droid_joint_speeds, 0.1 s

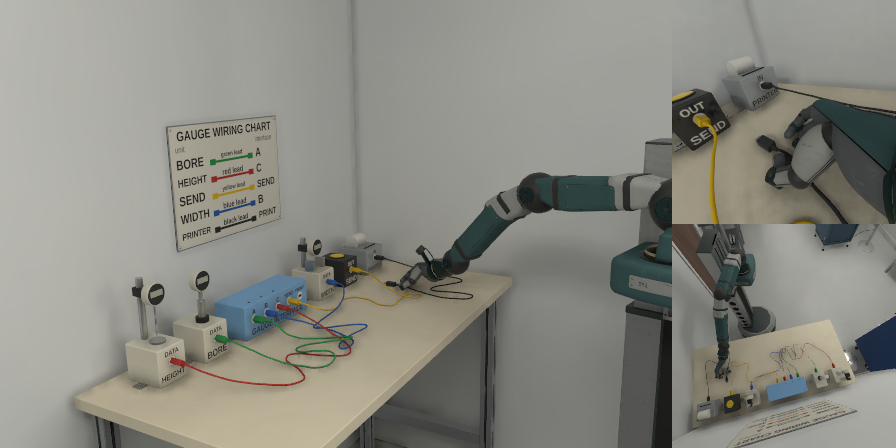R joints 99 86 50 -17 66, -38 -814 4, 45 -66 -60, -83 -56 0, 18, tips 17 24 106, 17 70 108, 6 44 74. Torso joints 699. Base. Camera 1429 433 626, -68 -70 -22, -71 70 -3

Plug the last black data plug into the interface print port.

[-0.05, 0.25, -0.50, 0.27, -0.02, 0.81, 0.000, 0.000, 0.000, 0.000, 0.000, 0.000, 0.000, 0.000, 0.000, 0.000, 0.000, 0.000, 0.00]
